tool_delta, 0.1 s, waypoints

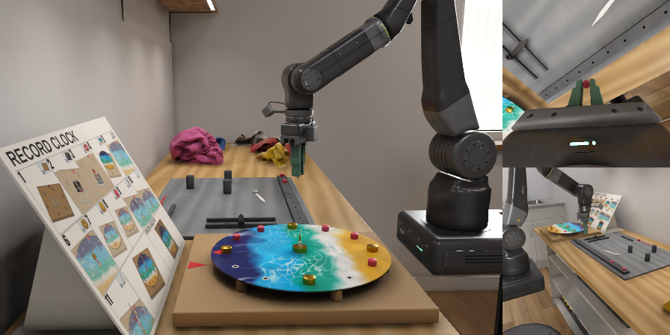R 115 234 1154, 0 100 1, 48 0 88, 13. Base. Camera 344, 0 19 98, 100 0 0

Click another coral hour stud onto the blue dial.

R454426500501500501490 B500499500
